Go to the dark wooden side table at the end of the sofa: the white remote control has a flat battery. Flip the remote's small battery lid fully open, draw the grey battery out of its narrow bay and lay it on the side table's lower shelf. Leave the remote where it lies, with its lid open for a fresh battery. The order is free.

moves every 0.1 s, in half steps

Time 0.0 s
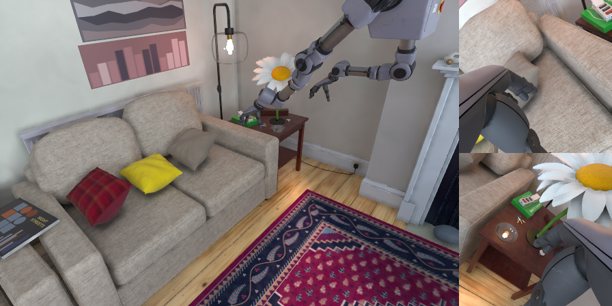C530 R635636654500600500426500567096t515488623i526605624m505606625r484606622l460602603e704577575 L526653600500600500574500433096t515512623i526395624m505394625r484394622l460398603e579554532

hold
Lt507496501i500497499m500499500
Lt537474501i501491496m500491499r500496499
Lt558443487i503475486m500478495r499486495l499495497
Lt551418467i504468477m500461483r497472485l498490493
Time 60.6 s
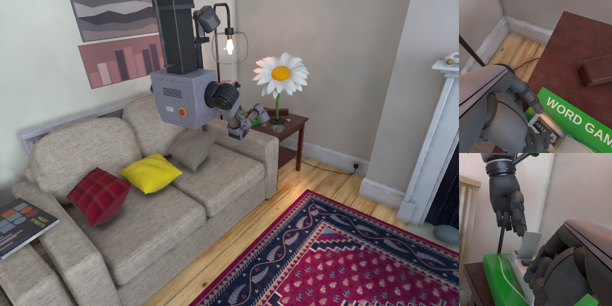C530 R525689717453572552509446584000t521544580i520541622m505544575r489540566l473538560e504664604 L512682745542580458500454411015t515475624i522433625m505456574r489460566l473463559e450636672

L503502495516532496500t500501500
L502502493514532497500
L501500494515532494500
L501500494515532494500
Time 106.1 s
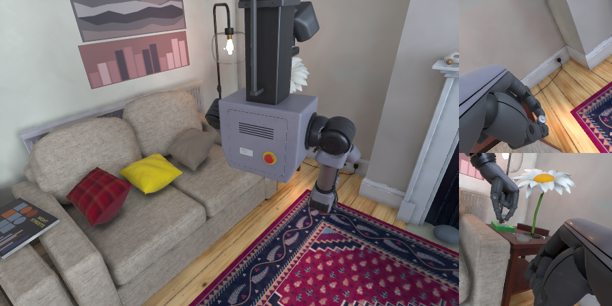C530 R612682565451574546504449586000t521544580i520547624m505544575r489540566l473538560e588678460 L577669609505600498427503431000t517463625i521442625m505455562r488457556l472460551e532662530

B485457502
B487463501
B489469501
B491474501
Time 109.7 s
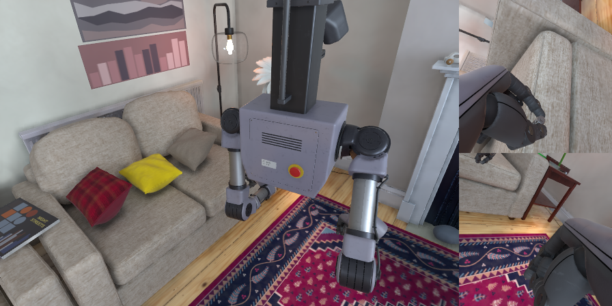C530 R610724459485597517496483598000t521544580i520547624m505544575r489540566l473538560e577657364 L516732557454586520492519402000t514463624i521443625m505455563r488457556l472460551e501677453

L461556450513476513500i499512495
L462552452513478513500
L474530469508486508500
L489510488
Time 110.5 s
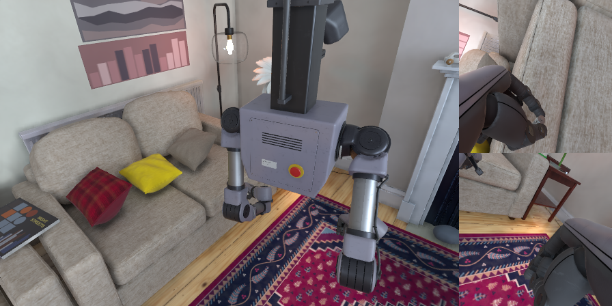C530 R611724459485597517496483598000t521544580i520547624m505544575r489540566l473538560e578657364 L508741547443580520505527404000t515463624i521442625m505455563r488457556l472460551e499676450

Lm500501502
R498500500
hold
hold
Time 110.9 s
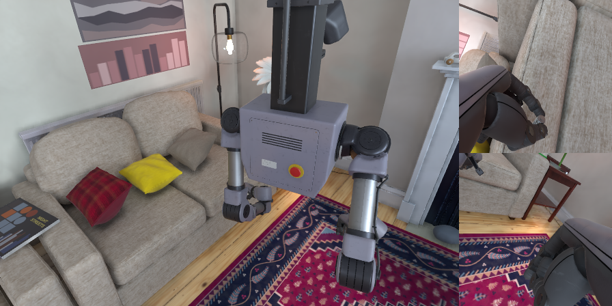C530 R610724459485597517496483598000t521544580i520547624m505544575r489540566l473538560e577657364 L508741547443580520505527404000t515463624i521442625m505456565r488457557l472460552e499676450

hold
B502500500
B506499500
B513497500
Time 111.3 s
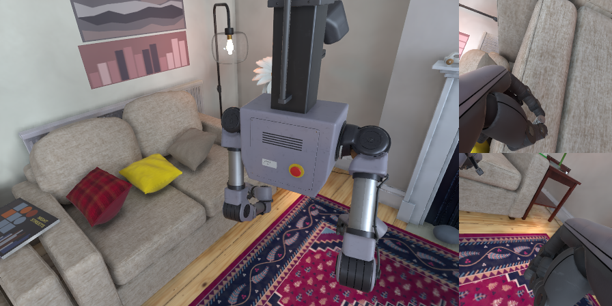C530 R611724460485597516496483598000t521544580i520547624m505544575r489540566l473538560e578657365 L508742548443580519505527404000t515463624i521442625m505456565r488457557l472460552e499676451

B520495500
B527493501
L503498505500498500500 B534491501
B540490501
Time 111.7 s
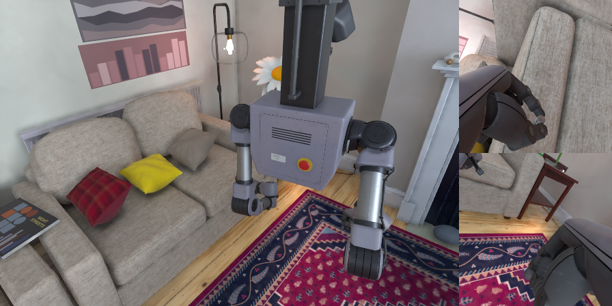C530 R620724469485597517496483598000t521544580i520547624m505544575r489540566l473538560e586657373 L518741557443580519506527404000t515463624i521442625m505456565r488457557l472460552e507676459

B545489501
B550488501
B556486501
Lt501494498r500501501l500501501 B560485501
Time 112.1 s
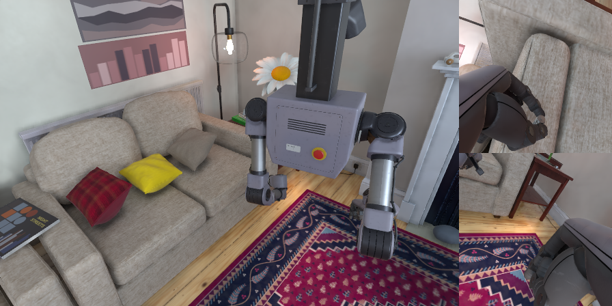C530 R637724486485597516496483598000t521544580i520547624m505544575r489540566l473538560e602657389 L533741574443580519506527404000t515463624i521442625m505456565r488457557l472460552e523676474

B562484501
B565483501
B569483501
B569483501
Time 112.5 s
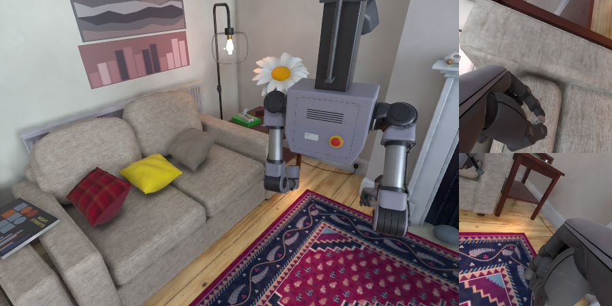C530 R658724507485597516496483598000t521544580i520547624m505544575r489540566l473538560e622657409 L554741594443580519506527404000t515463624i521442625m505456565r488458558l473461553e543676494

B571482501
B571482501
B570483501
B569483501
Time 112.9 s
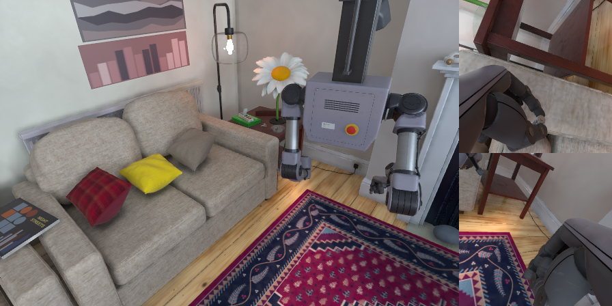C530 R680724529485597516495483598000t521544580i520547624m505544575r489540566l473538560e645657431 L576741616443580518507527404000t515463624i521442625m505456565r488458558l473461553e565676517

B568483501
B566483501
B562485501
B559485501
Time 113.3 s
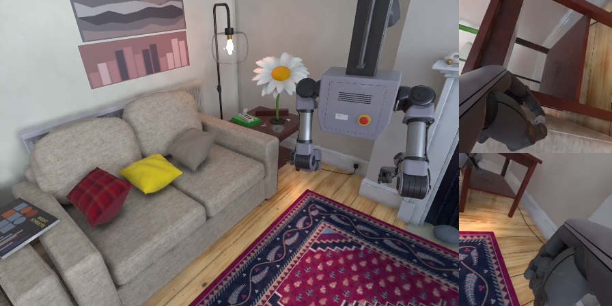C530 R701724550485597516495483598000t521544580i520547624m505544575r489540566l473538560e666657452 L597741637443580518507527404000t515463624i521442625m505456565r488458558l473461553e586676537

B553487501
B550487501
B545489501
B539490501
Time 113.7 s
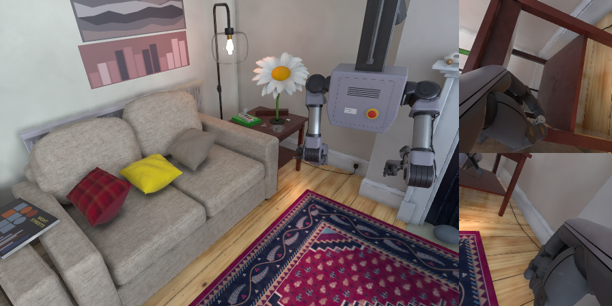C530 R715724566485597516495483598000t521544580i520547624m505544575r489540566l473538560e682657468 L611741652443580518507527404000t515463624i521442625m505456565r488458558l473461553e602676553

B532492500
B525494500
B519495500
B512497501
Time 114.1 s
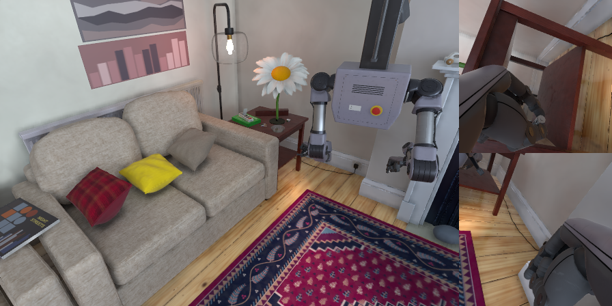C530 R722724573485597516495483598000t521544580i520547624m505544575r489540566l473538560e690657477 L618741660443580518507527404000t515463624i521442625m505456565r488458558l473461553e610676561

hold
hold
hold
R498504499 L498504499 B500500500
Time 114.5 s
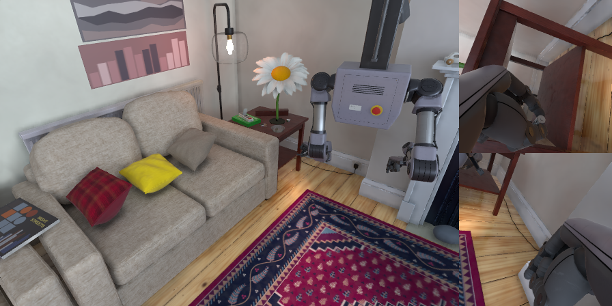C530 R722724573485597516494483598000t521544580i520547624m505544575r489540566l473538560e691657478 L618741659443580518507527404000t515463624i521442625m505456565r488458558l473461553e611676562

R502514501e500516500 L503514503e500516500
R503530503e502534500 L503530503e500534500
R500546500e502544500 L500544500e500544500
R498554499e500546502 L499554496e501544504
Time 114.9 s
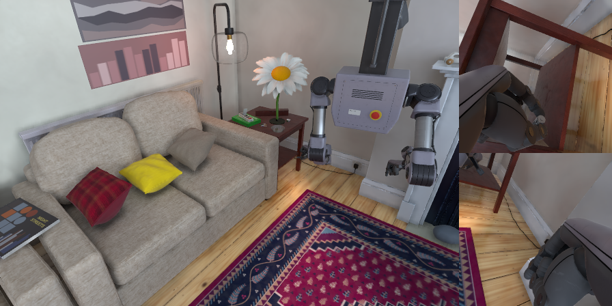C530 R723732573485597516494483598000t521544580i520547624m505544575r489540566l473538560e691663478 L618749660443580518507527404000t515463624i521442625m505456565r488458558l473461553e611682563

R500552498e500546502 L500552498e501544504
R500544502e500544500 L500544502e500544502
R500538502e500542500 L500540502e500542500
R500534500e500540498 L500534500e499542496
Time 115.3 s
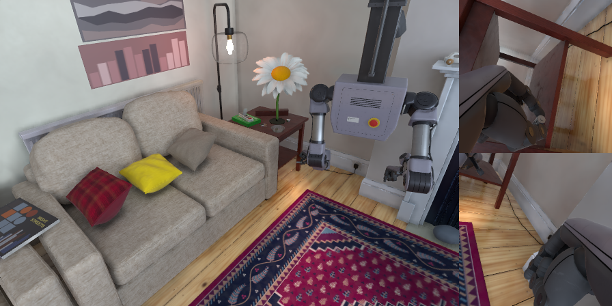C530 R723742573485597516495483598000t521544580i520547624m505544575r489540566l473538560e691672478 L618759660443580518507527404000t515463624i521442625m505456565r488458558l473461553e611692563

R500518500e501528496 L500518500e501530494
hold
hold
R500502500
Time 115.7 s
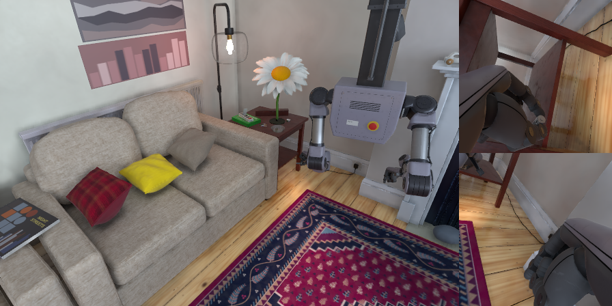C530 R723743573485597516494483598000t521544580i520547624m505544575r489540566l473538560e691676478 L618760660443580518507527404000t515463624i521442625m505456565r488458558l473461553e611695562

hold
hold
L485504522
L464510554498500500500
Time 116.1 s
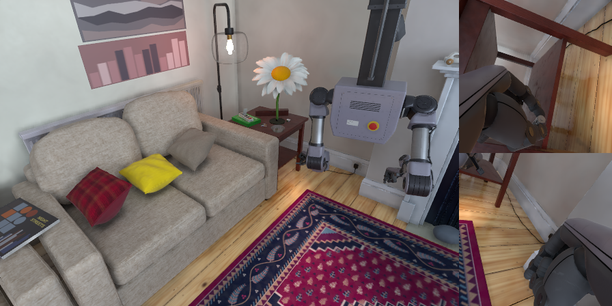C530 R723743573485598516494483598000t521544580i520547624m505544575r489540566l473538560e691676478 L616761662443580518507526404000t515463624i521442625m505456565r488458558l473461553e610696564

L450510576
L447510580498500500500t501492498
L449510578496500499500t501491498i500508498m500500499r500499499l500499499
L452512573t501490497i499509497m500499499
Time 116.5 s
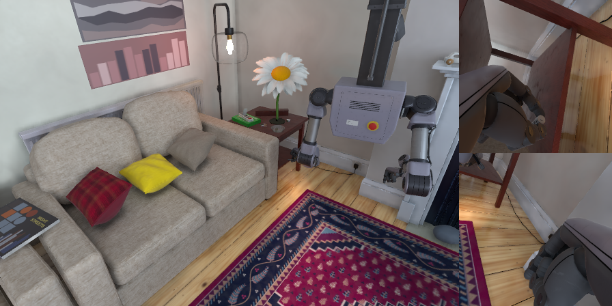C530 R722743573485597516495483598000t521544580i520547624m505544575r489540566l473538560e691676478 L605763679443581516508524403000t514463624i521442625m505456564r488458557l472460552e602698579

L454512573498500500500t502489496i499511496r500499498
L450512576498500500500t502487495i499512495m500499499l500500499
L450510576t503487495i499513495
L452510573498500500500
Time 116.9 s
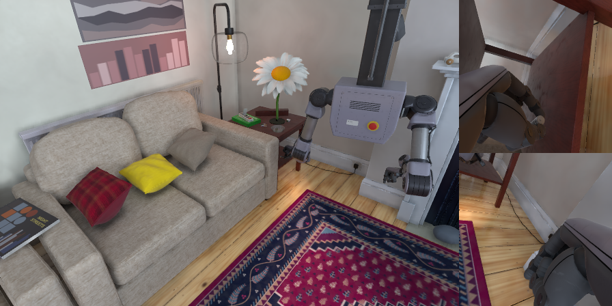C530 R722743573485597516495483598000t521544580i520547624m505544575r489540566l473538560e691676478 L594766695443581515508523403000t513462624i521443625m505455563r488457556l472460551e597698594

L459514561496500499500
L468516547
L476518537498500500500
L481520531496500501500
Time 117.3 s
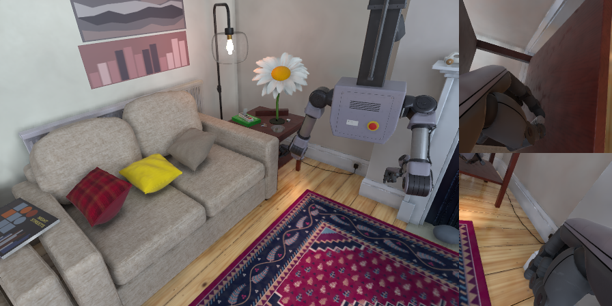C530 R722743573485597516495483598000t521544580i520547624m505544575r489540566l473538560e691676478 L587770705443581512508520402000t513462624i521443625m505455563r488457556l472460551e596697606

L482520527
L483518525496500499500
L488512517
L496506507
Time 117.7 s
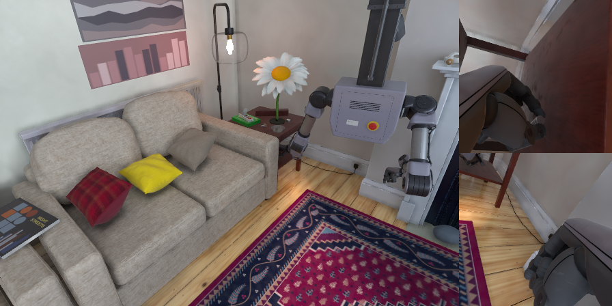C530 R722743573485597516495483598000t521544580i520547624m505544575r489540566l473538560e691676478 L584773710443582510508518402000t513462624i521443625m505455563r488457556l472460551e598695613

hold
hold
hold
Lt505487496
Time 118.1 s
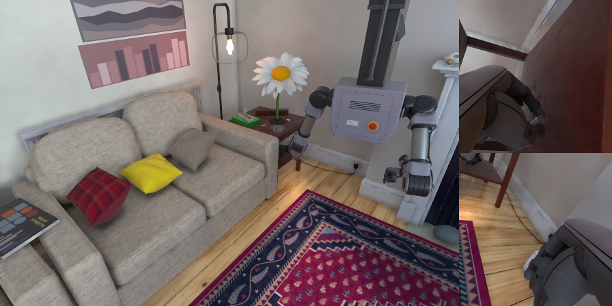C530 R723743573485597516495483598000t521544580i520547624m505544575r489540566l473538560e691676478 L584773710443582510508518402000t513462624i521443625m505455563r488457556l472460551e598695613

hold
L500500502
Lt503490497i499510496m500500499
Lt503494498i500506498
